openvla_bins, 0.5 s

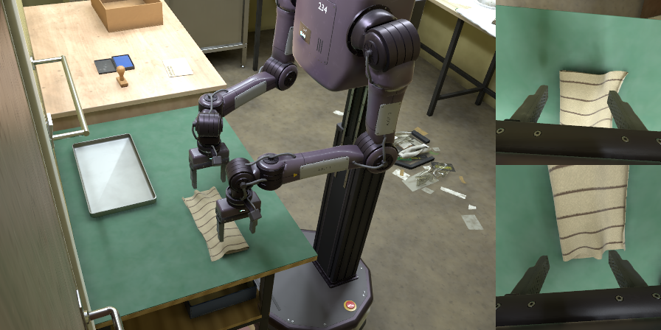R -119 48 1549, -5 77 63, -92 21 -33, 82. L -30 185 1389, -6 77 63, -92 20 -33, 82. Base. Camera 1086, 5 -77 -63

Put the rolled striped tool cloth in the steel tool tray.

132 132 124 128 126 126 190 133 132 124 129 126 126 191 129 126 127
